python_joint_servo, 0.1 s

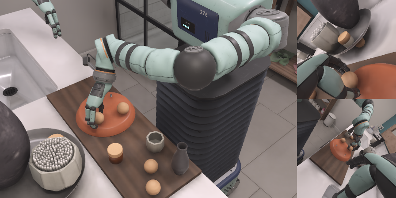R joints 103 88 -90 93 -64 85 88, 481 -299 196, 0 0 -100, 7 100 0, 81, tips 13 -10 103, 18 89 104, 3 90 105. L joints 101 31 -89 97 102 -115 162, 520 31 62, 0 0 -100, -81 -58 0, 42, tips 13 -13 105, 18 -67 105, 3 -68 105. Torso joints 229. Base. Camera 771 604 696, -45 -58 -68, -79 61 0
right.servo_j([1.796, 1.540, -1.567, 1.619, -1.109, 1.479, 1.530])
right.gripper.move(0.081)
right.move_thumb(0.013, -0.010, 0.103)
right.move_index(0.018, 0.089, 0.104)
right.move_middle(0.003, 0.090, 0.105)
left.servo_j([1.766, 0.549, -1.555, 1.686, 1.777, -2.016, 2.830])
left.gripper.move(0.042)
left.move_thumb(0.013, -0.013, 0.105)
left.move_index(0.018, -0.067, 0.105)
left.move_middle(0.003, -0.068, 0.105)
torso.move(0.229)
base.move(0.000, 0.000, 0.000)

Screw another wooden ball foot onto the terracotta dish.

right.servo_j([1.797, 1.539, -1.567, 1.620, -1.109, 1.478, 1.533])
left.servo_j([1.778, 0.540, -1.564, 1.673, 1.803, -2.029, 2.856])
left.gripper.move(0.043)
left.move_thumb(0.013, -0.011, 0.105)
left.move_middle(0.003, -0.067, 0.105)
